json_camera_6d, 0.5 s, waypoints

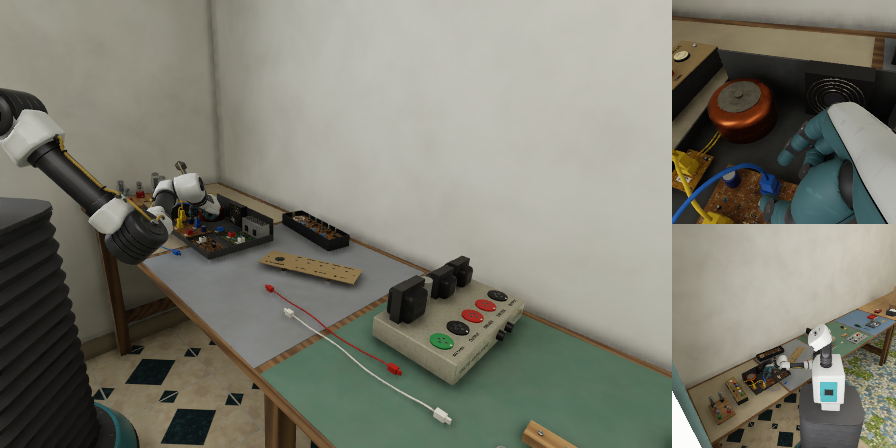R -480 -31 1299, -56 55 62, 67 -15 73, 17, tips 16 24 124, 15 70 125, 7 43 72, -10 40 63, -22 39 57. Base. Camera 522, 5 -93 -35
{"arm": {"position": [-0.480, -0.031, 1.299], "rotation": [-0.494, -0.821, 0.285, 0.666, -0.147, 0.731], "gripper": 0.017, "thumb": [0.016, 0.024, 0.124], "index": [0.015, 0.070, 0.125], "middle": [0.007, 0.043, 0.072], "ring": [-0.010, 0.040, 0.063], "little": [-0.022, 0.039, 0.057]}, "base": [0.000, 0.000, 0.000]}

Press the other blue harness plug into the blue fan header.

{"arm": {"position": [-0.459, -0.096, 1.263], "rotation": [-0.493, -0.822, 0.286, 0.667, -0.146, 0.731], "gripper": 0.017, "thumb": [0.015, 0.024, 0.125], "index": [0.015, 0.069, 0.125], "middle": [0.007, 0.043, 0.073], "ring": [-0.010, 0.040, 0.066], "little": [-0.021, 0.039, 0.059]}, "base": [0.000, 0.000, 0.000]}
